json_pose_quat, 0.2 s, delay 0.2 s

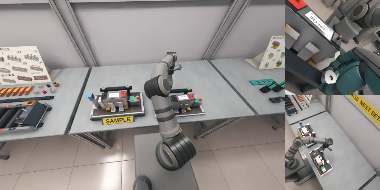R 431 -67 117, -2 2 -100, -98 20 2, 22, tips 13 20 104, 18 54 106, 3 55 105. Base. Head -6 53. Camera 13 151 633, 60 -6 -80, -10 -100 0
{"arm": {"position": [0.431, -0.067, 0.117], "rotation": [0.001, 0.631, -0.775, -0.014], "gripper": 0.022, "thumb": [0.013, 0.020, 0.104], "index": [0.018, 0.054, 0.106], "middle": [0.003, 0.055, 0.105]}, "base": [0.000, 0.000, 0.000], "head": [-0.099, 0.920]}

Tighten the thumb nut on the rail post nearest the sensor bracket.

{"arm": {"position": [0.432, -0.066, 0.119], "rotation": [0.000, 0.635, -0.773, -0.014], "gripper": 0.033, "thumb": [0.013, 0.014, 0.104], "index": [0.019, 0.062, 0.106], "middle": [0.003, 0.063, 0.105]}}
